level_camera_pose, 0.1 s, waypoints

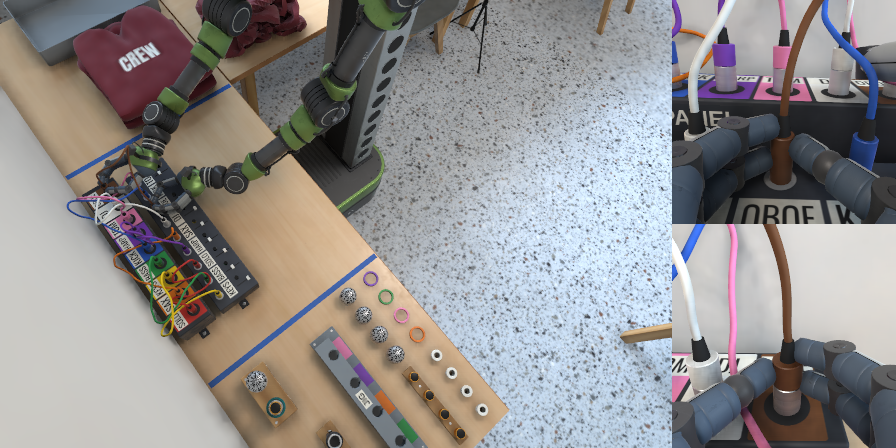R -516 1146 521, -77 16 -62, -64 -10 76, 10, tips 0 -13 144, 12 13 146, -12 16 147. L -396 1193 490, -77 3 -63, -63 6 78, 6, tips 0 12 144, 12 -11 146, -12 -13 147. Base. Camera 2020, 9 93 35, 100 -9 0
R371787380423516438436490576010t500500500i500500500m500500500 L401798372423503437437506578006t500500500i500500500m500500500 B500500500

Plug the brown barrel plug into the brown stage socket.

R371788381424516438436490576000t500517492i500485494m500482493 L401800373423504437437505578000t500482491i500516493m500519492 B500501500
